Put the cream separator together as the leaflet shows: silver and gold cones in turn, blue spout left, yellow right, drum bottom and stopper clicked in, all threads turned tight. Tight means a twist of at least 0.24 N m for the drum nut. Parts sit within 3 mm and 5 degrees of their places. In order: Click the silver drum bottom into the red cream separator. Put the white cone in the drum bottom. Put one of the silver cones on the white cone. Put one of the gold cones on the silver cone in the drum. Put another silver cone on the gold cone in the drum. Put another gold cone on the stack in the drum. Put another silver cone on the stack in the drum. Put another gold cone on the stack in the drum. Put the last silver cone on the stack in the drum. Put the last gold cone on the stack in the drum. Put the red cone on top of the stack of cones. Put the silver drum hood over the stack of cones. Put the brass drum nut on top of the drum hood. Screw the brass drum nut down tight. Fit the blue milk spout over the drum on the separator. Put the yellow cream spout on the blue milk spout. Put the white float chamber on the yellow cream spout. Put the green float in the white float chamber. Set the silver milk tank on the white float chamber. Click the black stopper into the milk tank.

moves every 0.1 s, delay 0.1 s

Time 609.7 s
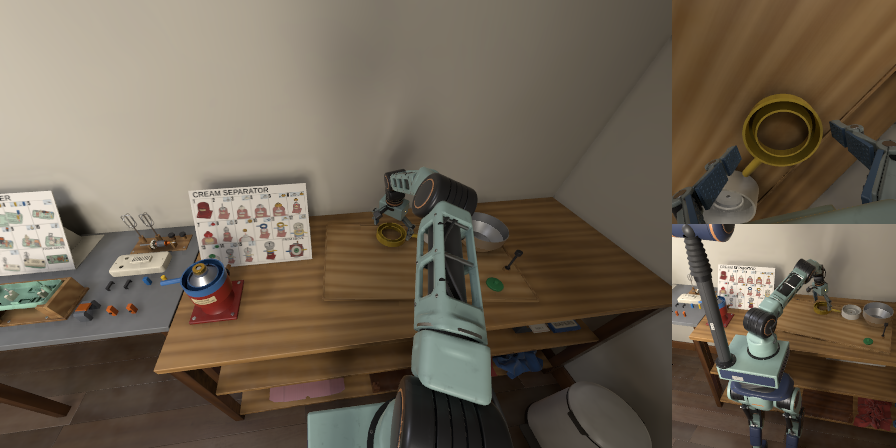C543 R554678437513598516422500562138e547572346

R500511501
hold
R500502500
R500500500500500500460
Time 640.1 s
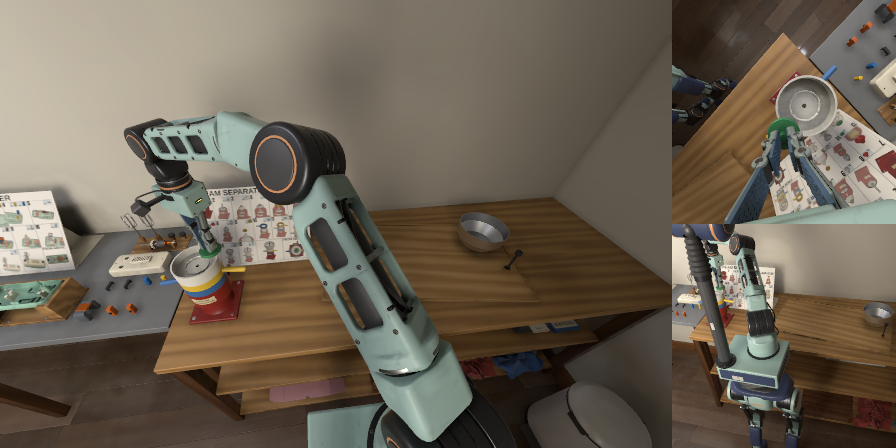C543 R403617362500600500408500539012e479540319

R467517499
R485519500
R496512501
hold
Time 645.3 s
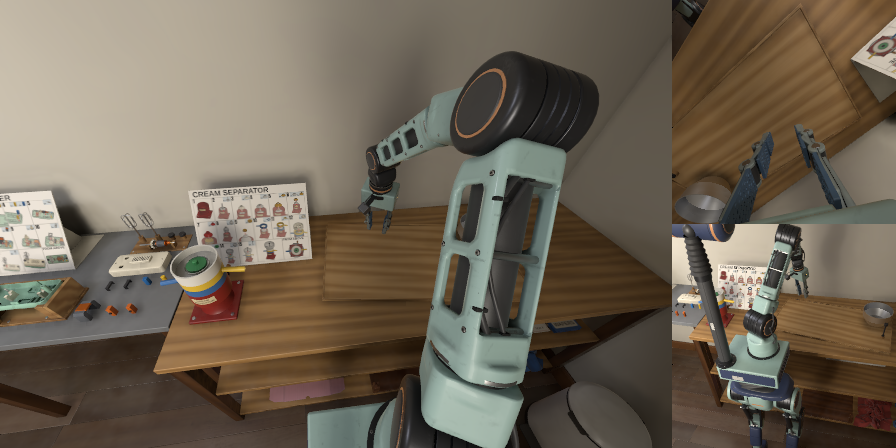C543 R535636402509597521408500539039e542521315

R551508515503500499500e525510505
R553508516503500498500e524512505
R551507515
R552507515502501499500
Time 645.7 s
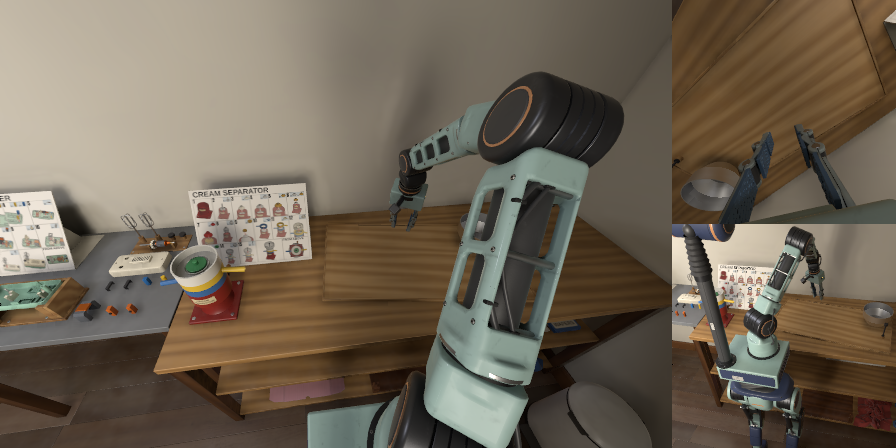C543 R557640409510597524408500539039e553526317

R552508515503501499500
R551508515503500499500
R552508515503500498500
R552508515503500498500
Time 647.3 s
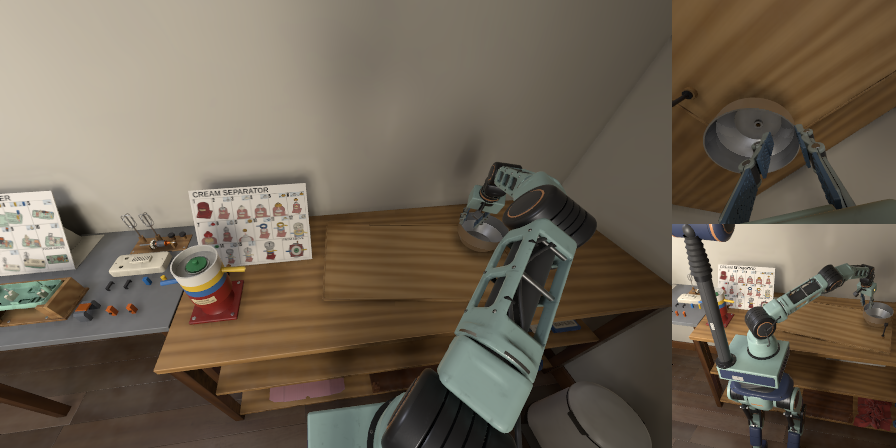C543 R625655428514593534408499539039e582566327

hold
B500495500
B500487500
B500479500
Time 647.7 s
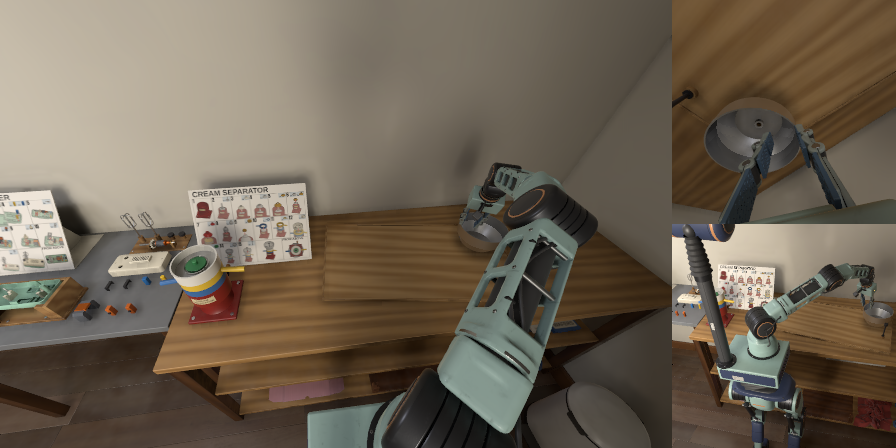C543 R625655428514593534408500539039e583566327

B500474499
B500472499
B500473500
B500477500
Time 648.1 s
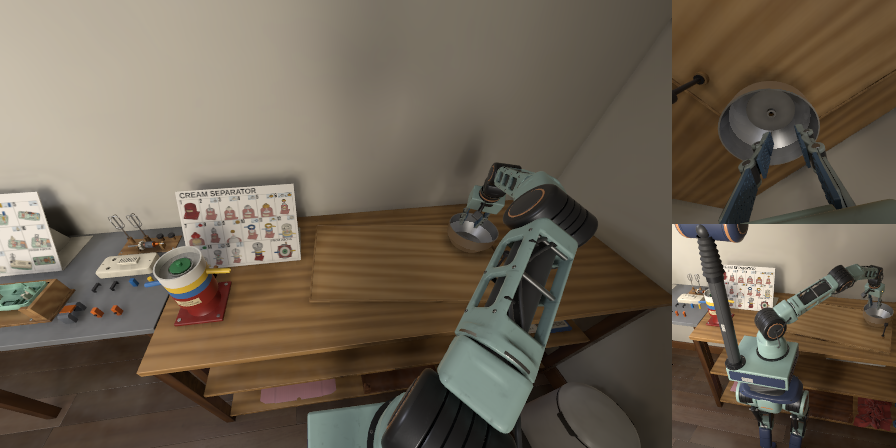C543 R625655428514593534408500539039e582566327

B500484500
hold
hold
hold
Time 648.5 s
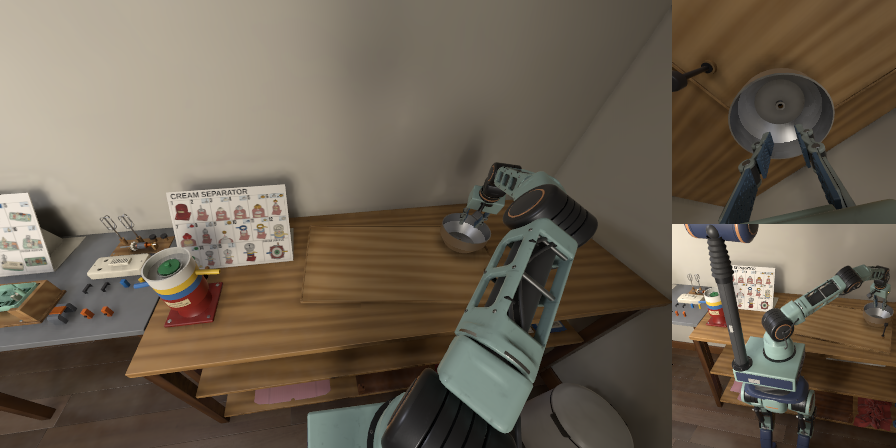C543 R625655428514593534408500539039e582566327

hold
hold
hold
hold
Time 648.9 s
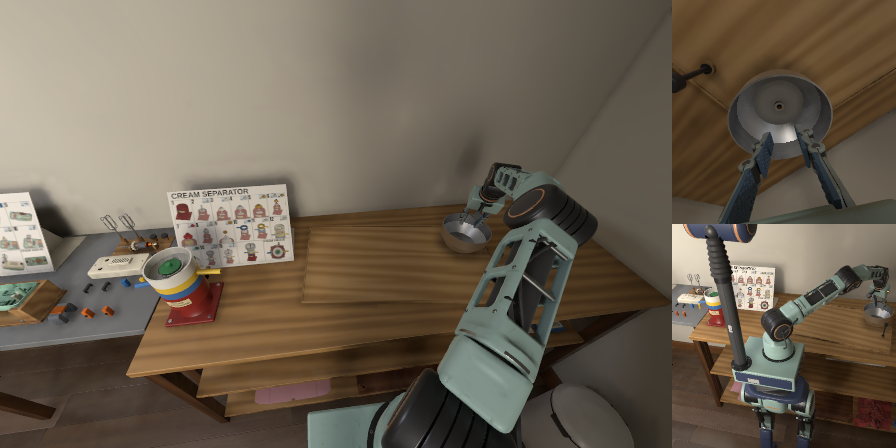C543 R625655428514593534408500539039e582566327

R501509501
R501519501
R501531501
R500535501
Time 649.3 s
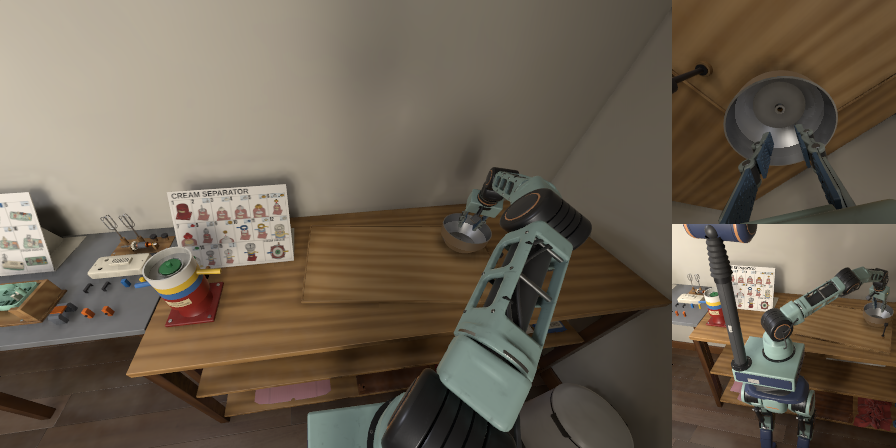C543 R626663429514593534408500539039e583570328

R500536500
R500532500
R500524500
R500515500
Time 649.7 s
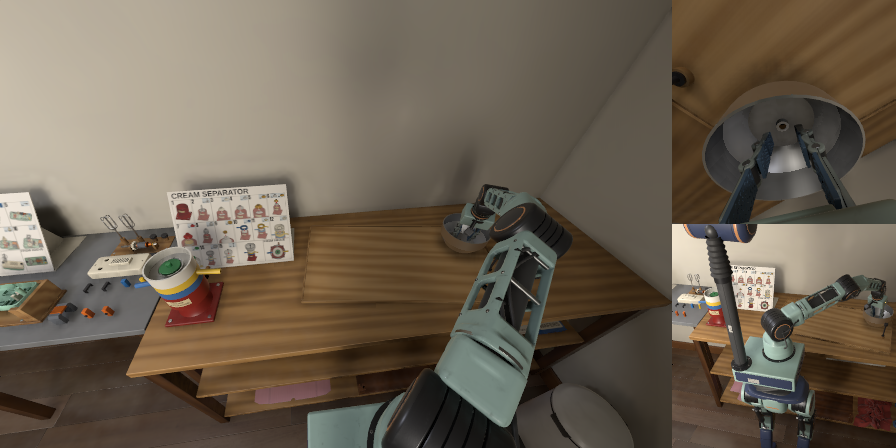C543 R625677429514593534408499539039e583579330

R500506500
hold
hold
R500499500500500500460
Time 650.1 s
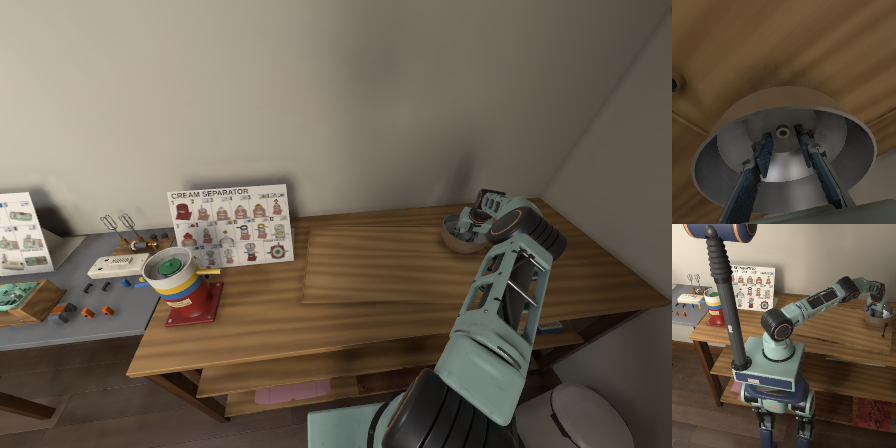C543 R625678429514593534408500539039e583580330

hold
hold
hold
hold
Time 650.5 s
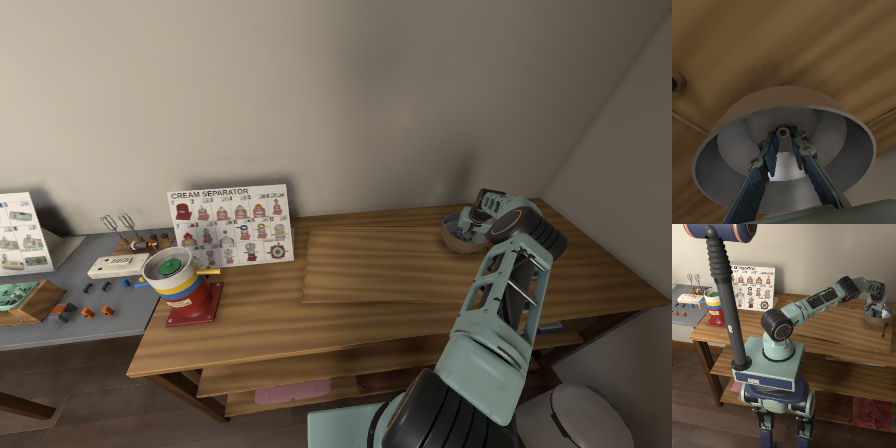C543 R625678429514593534408500539022e583580330

hold
hold
hold
R496490498
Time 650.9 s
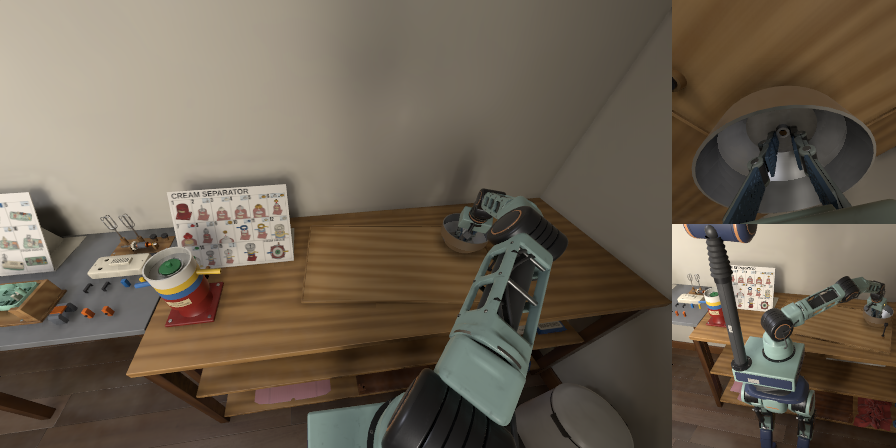C543 R625678429514593534408500539022e583580330

R489479497500499500500
R475469494
R460469490500498500500
R451475487500496500500
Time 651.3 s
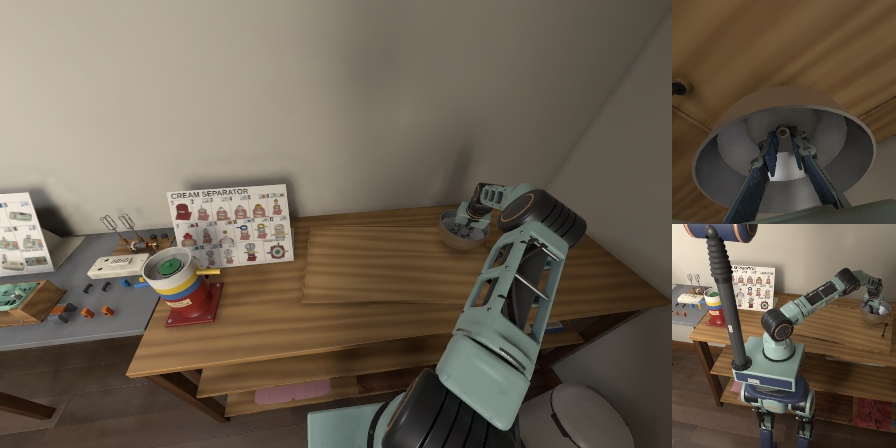C543 R615668426514593535407500537022e580563327

R449481486499496500500e484459492
R448485486499497501500
R446485486499496501500
R447485486499496500500
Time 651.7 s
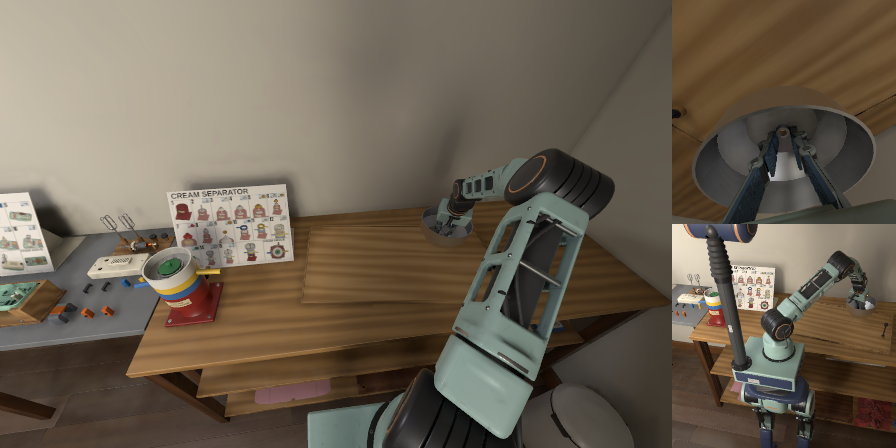C543 R592661420512593536405500532022e571546324

R448486487499497500500
R448487487499497500500
R448487486499496500500
R448486486500496501500
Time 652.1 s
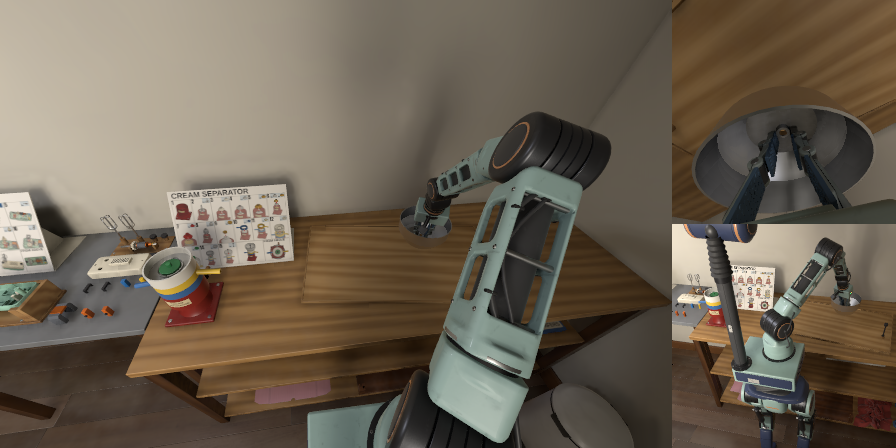C543 R570656414511593536404500527022e558534322

R448486486500496501500
R448486486499496500500e473482492
R447486486499497500500e472483492
R448486487500497500500e473485492
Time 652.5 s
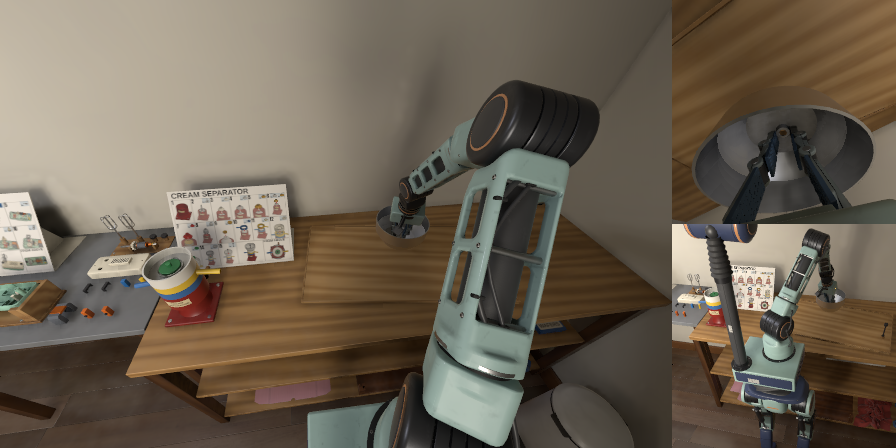C543 R547650408508593536403500522022e545525318

R448486487500496500500
R448487486500496500500
R448487486500497500500
R448487486499497500500
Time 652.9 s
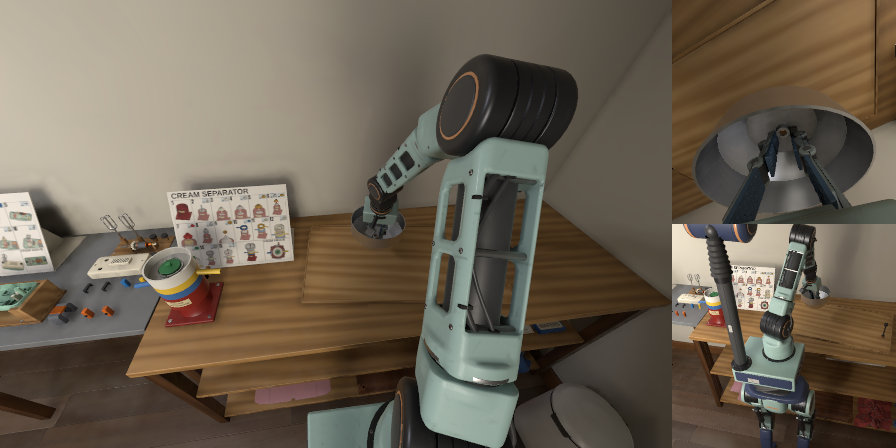C543 R524645402507593537401500517022e533519314

R449486486499496500500
R449486486500496501500
R448486486500496501500
R447487486500497500500
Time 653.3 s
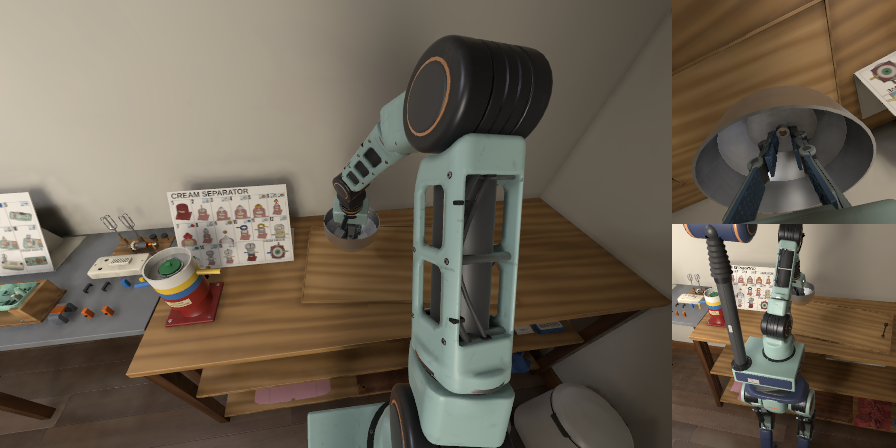C543 R501639396504593537401500512022e523515309

R448487487500497500500
R448486487500496500500
R448486487500496501500e486499495
R448487486500496501500e486500497
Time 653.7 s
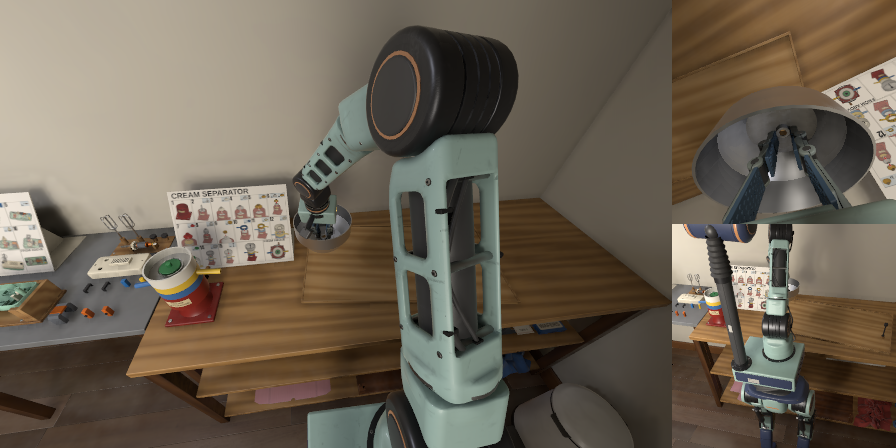C543 R479634390503593537400500507022e515514306

R448487486500496500500e484501497
R447486486501497500500e482502498
R448486487501497501500e482503499
R447486487500496501500
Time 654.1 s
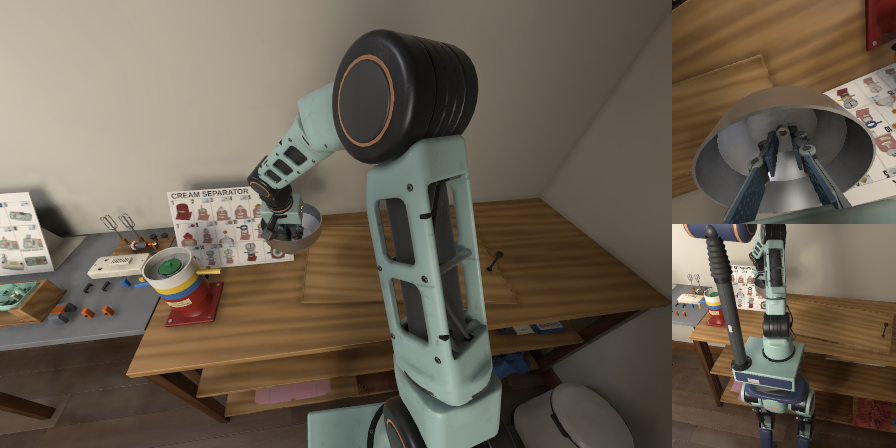C543 R456629384501593537400500502022e507516306

R449487487500496500500
R448487486500496500500
R447486486500496501500
R448486486501496501500
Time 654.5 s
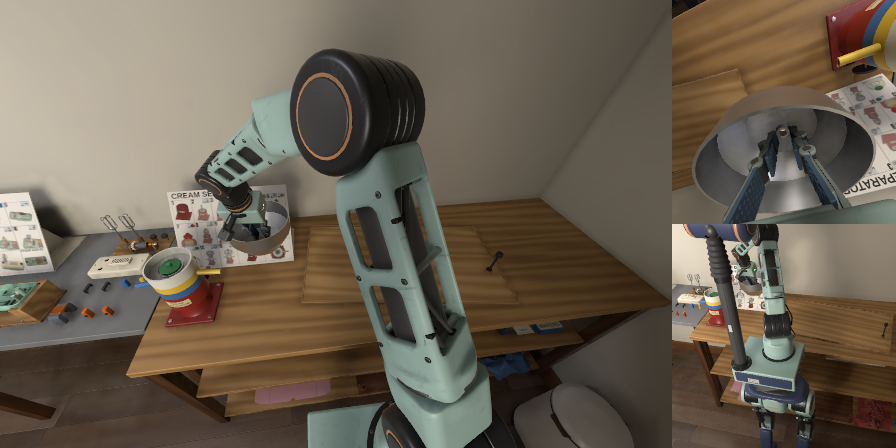C543 R433624378499593537400501497022e498519306

R448486487501496501500
R448487486500497501500
R448489486500497501500
R448494487501496501500
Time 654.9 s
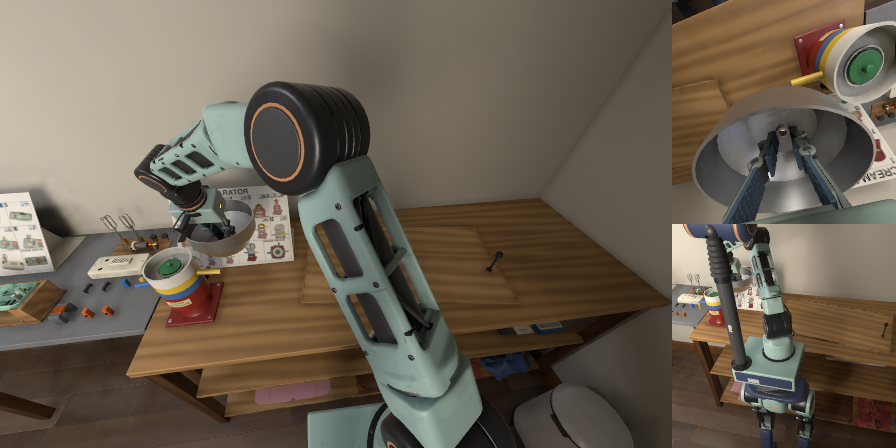C543 R410619372497593537400500492022e486525307

R451500487501496501500
R466510491e478520505
R482515496
R495510499500499501500
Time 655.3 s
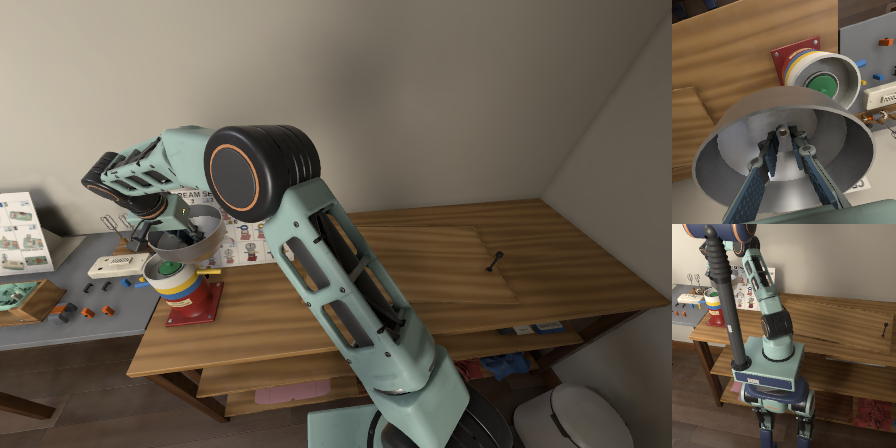C543 R395623368496593537401500489022e476534308

hold
hold
hold
R492499496
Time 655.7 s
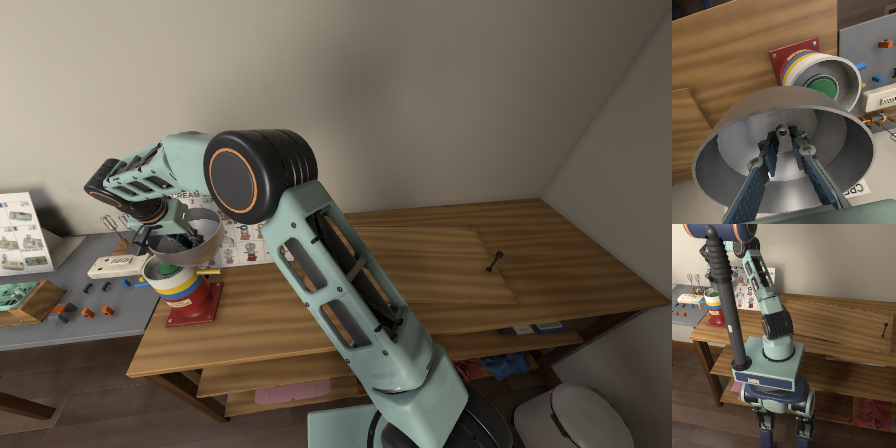C543 R394623368495593537401500488022e476534309

R482499491
R473499486
R469498485
R468498484
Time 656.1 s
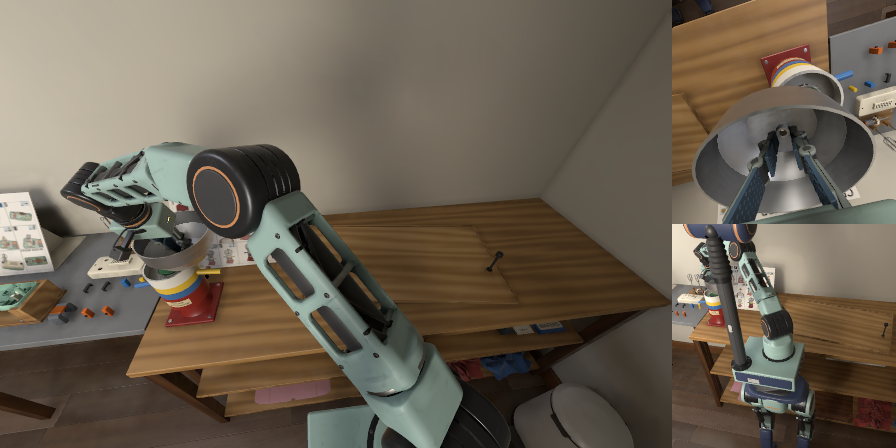C543 R384623363496593537401500488022e468540307

R471500485
R483504491
R494506497
R500506500
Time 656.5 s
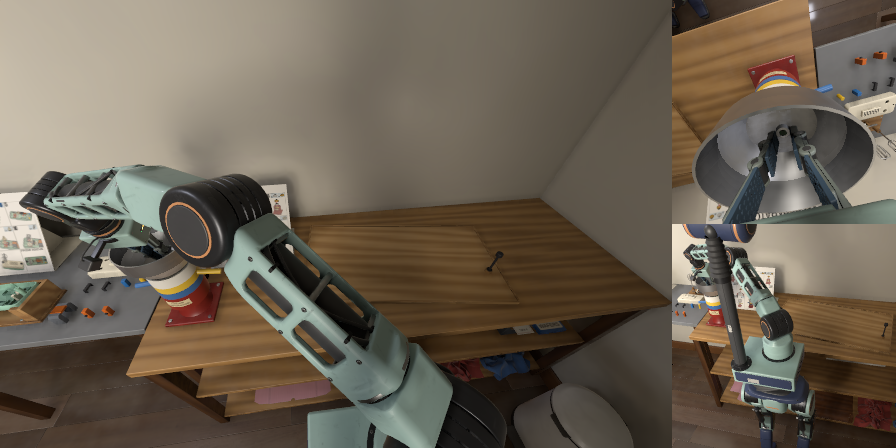C543 R376625359495593537401500488022e462546304

R500506500500500500500
R500503500
hold
hold
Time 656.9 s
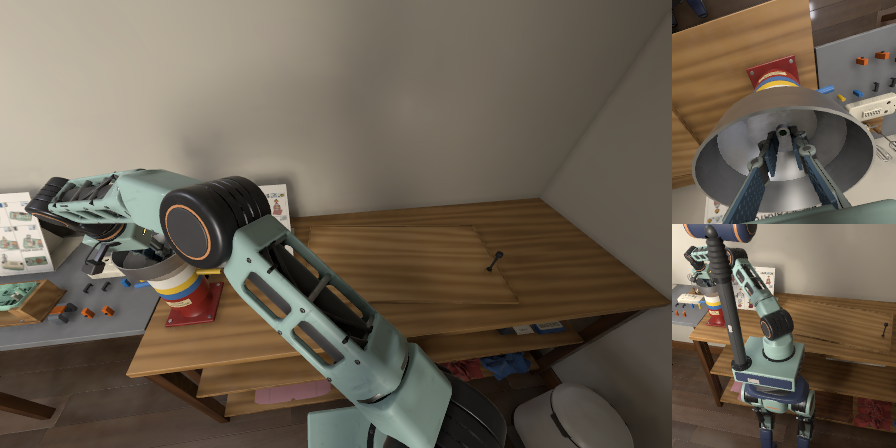C543 R376627359495593537401500488022e461547305

R501501500500500500518
hold
hold
R500501500
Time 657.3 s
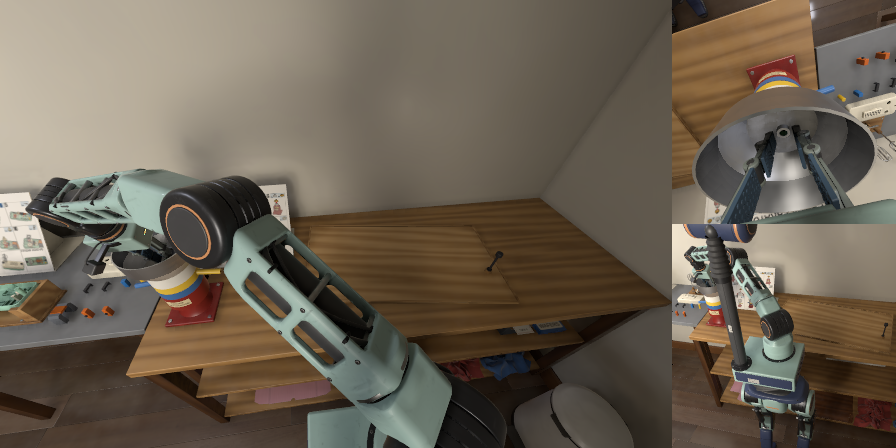C543 R376627359495593537401500488040e461547305

hold
hold
hold
hold
